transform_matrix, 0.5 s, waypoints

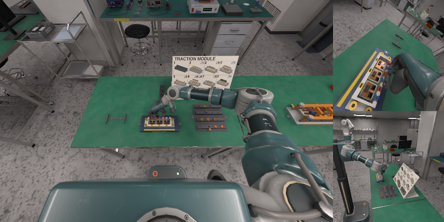R 442 58 51, -16 1 -99, -1 100 1, 8, tips 18 30 106, 18 64 108, 6 43 74, -10 40 66, -21 39 60. Base. Head 0 60. Camera 121 -2 689, 50 0 -87, 0 -100 0
matrix: -0.986 -0.011 -0.164 0.442 -0.013 1.000 0.011 0.058 0.163 0.013 -0.986 0.051; gripper: 0.008; thumb: 0.018 0.030 0.106; index: 0.018 0.064 0.108; middle: 0.006 0.043 0.074; ring: -0.010 0.040 0.066; little: -0.021 0.039 0.060
base: 0.000 0.000 0.000
head: 0.002 1.050

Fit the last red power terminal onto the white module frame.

matrix: -0.987 -0.011 -0.162 0.470 -0.010 1.000 -0.005 -0.014 0.162 -0.004 -0.987 0.086; thumb: 0.018 0.031 0.106; index: 0.017 0.064 0.108; middle: 0.006 0.043 0.073
